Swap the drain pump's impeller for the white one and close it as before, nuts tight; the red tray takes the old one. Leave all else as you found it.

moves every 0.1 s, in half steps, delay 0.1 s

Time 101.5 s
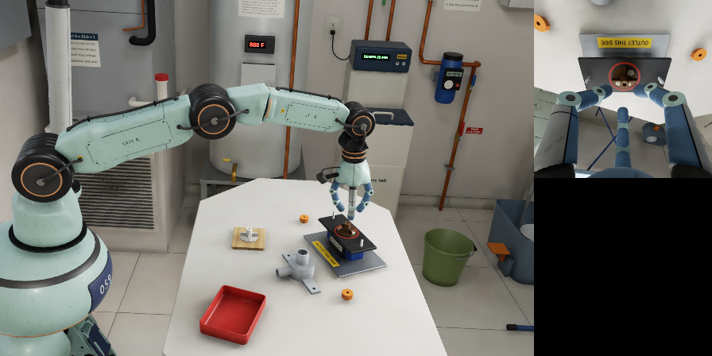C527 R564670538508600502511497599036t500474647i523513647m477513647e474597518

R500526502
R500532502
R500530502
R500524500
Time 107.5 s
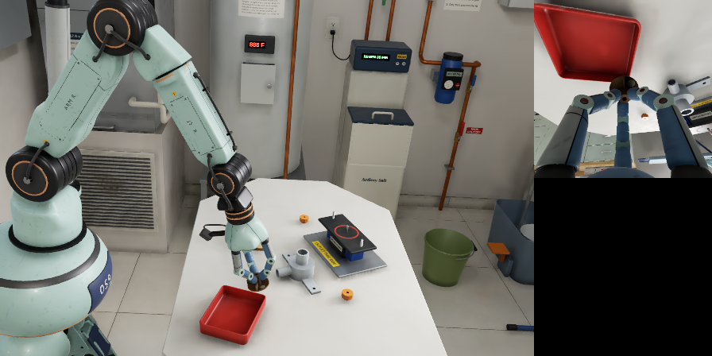C527 R501680477521598499565487575009t500489647i513508647m490505646e437548491

R458516452503512533500
R472510468501510522500
R486506484498506512500
Rt501511494m511495494
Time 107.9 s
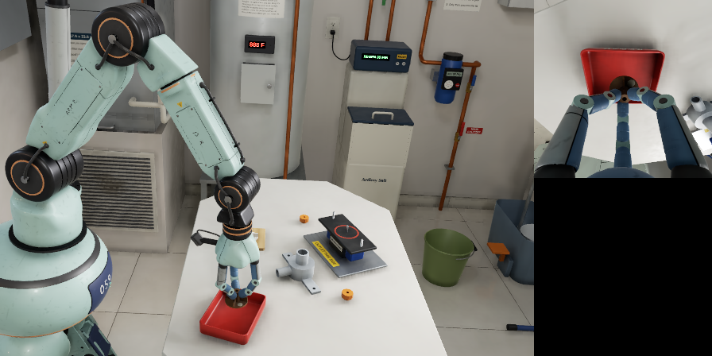C527 R493683468501600500573499569009t500489647i513508647m490505646e440551486

Rt501511494
Rt501511495
hold
Rt501511495
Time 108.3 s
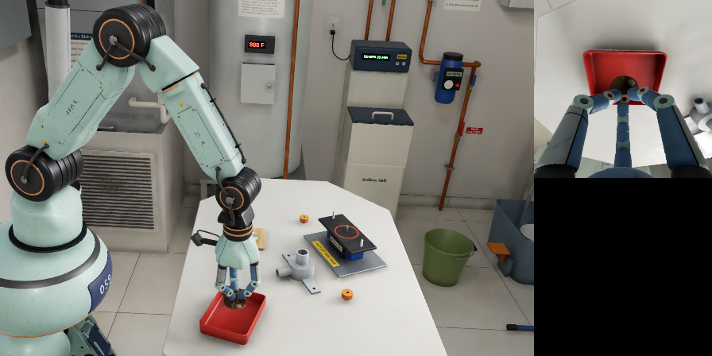C527 R492683468500600499573500569009t500489647i513508647m490506646e441551485

Rt501511494
Rt501511494
R500502500t501511494
R498516500502498500500t501511494
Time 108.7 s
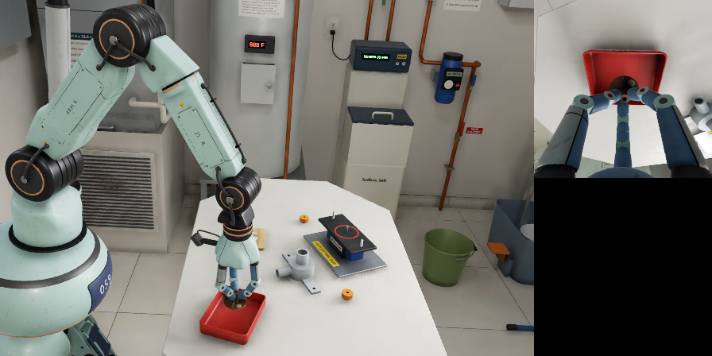C527 R492683468500600499573500569009t500489647i513508647m490506646e441551485

R498534502t501511495
R498542502t501511495m510495495
R498540502t501511495
R500534500t501511494
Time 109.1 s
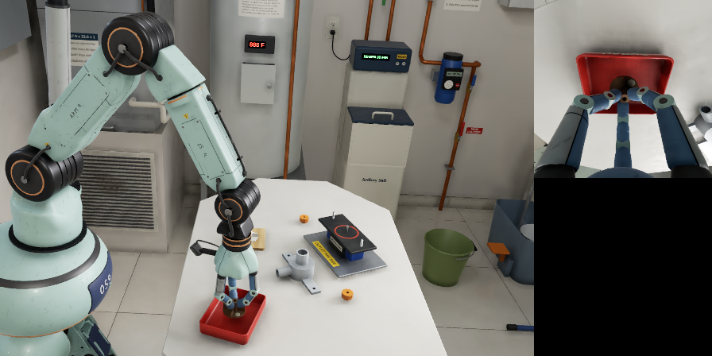C527 R492690468500600500572500569009t500489647i513508647m490506646e445554484

R500528500t501511494
R500516500t501511494
R500506500t501510495
Rt501510495
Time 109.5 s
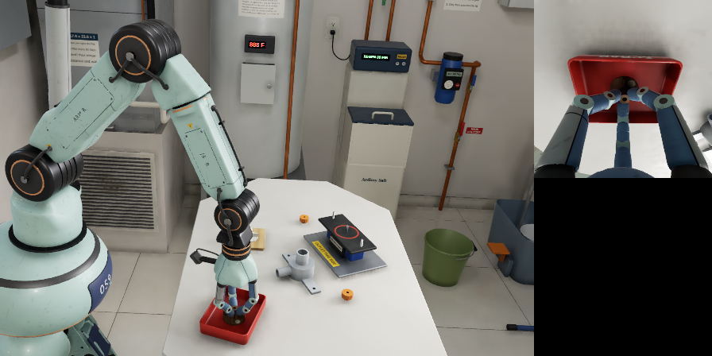C527 R492695468500600500572500569009t500489646i513508647m490506646e448557483

Rt501510495
Rt501508496i488492493m508496496
Rt500503499i496497498m503499499
Rt500499500i501500500m499501500
Rt500497500i503501500m497502500
R500502500t500495500i504502500m496502500
R500502500t500488499i510505500m490506500
Rt500490500i511505501m489506501
Rt500494500i504502500m489507501
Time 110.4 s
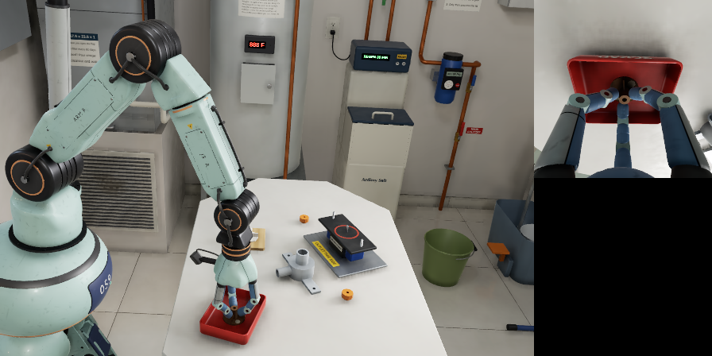C527 R492695469500600500572500569020t500482647i517510646m486508645e448558483

Rt500499500i499500500m491505501
R500498500i497499500m493504501
R500494500i498499500
R500476500m501500501
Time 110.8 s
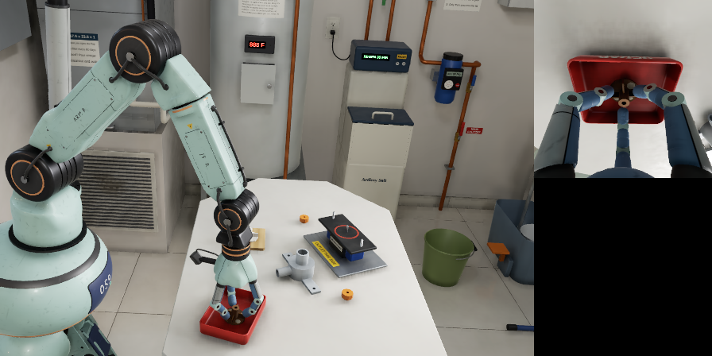C527 R492695469500600500572500569035t500476646i521513647m476514646e448557483

R500458502500498500500m504498500
R499450518501494496500m505497500
R502454543501486490500
R502470573501478482500
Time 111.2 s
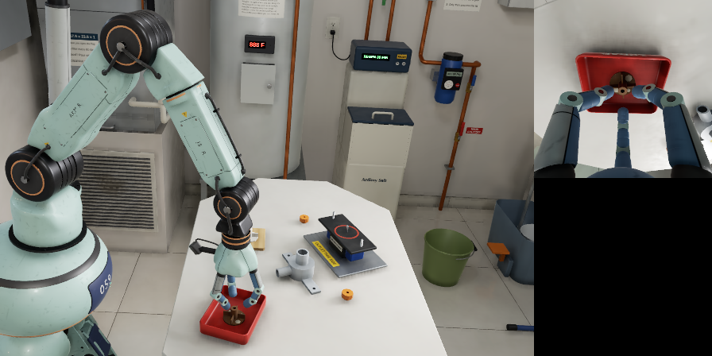C527 R492686471503600501570498572032t500476646i520512647m478513647e440551487

R503486593500470474500
R503492606498466471500
R503494606496466471500
R504494596497470477500
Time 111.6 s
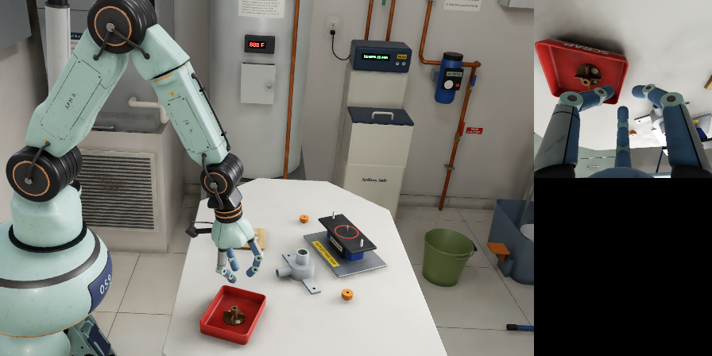C527 R493683489518598501553489584031t500476646i520512647m479512647e435547494

R504496583496474485500
R506496584495476491500
R508498596494472501500
R509500606491468509500
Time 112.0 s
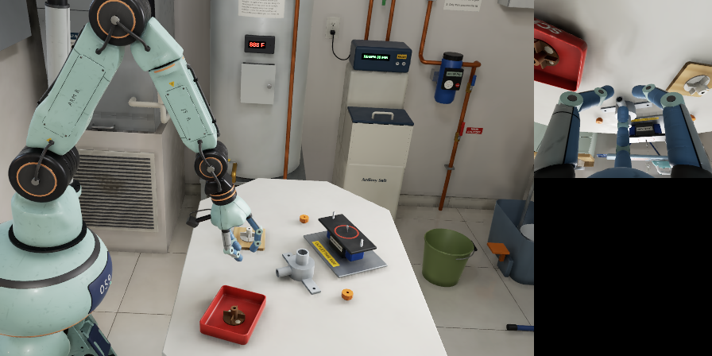C527 R495681511530595503530487595031t500476646i520512647m479512647e433546504

R510504611492466515500
R509504608493466519500
R510504602495468521500
R509502590497472518500
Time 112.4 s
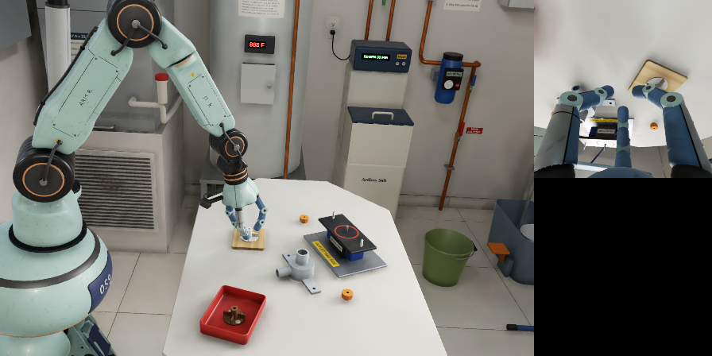C527 R497682535517598503506496600031t500476646i520512647m479512647e439550515

R506502568500478514500
R504500543501486508500
R501500518501492504500
hold
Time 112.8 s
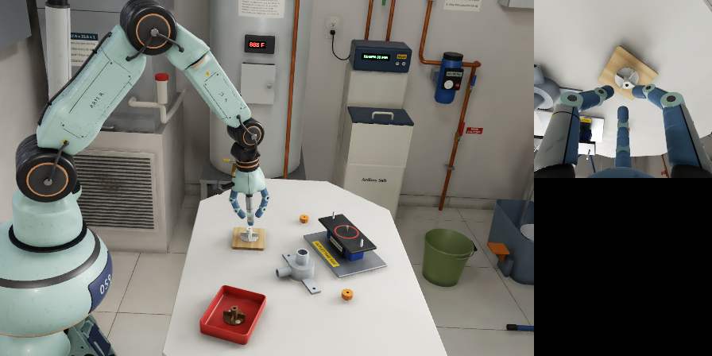C527 R498682548508600503492497600031t500476646i520512647m479512647e442554520

R500500500500500500500
hold
hold
hold
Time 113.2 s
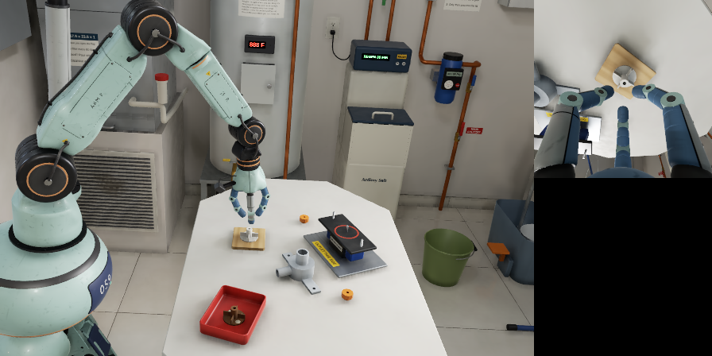C527 R498682548507600503492497600031t500476646i520512647m479512647e442554520

hold
R500508500500518500500
R500514500500538500500
R500520502500556502500
R500524502500566502500
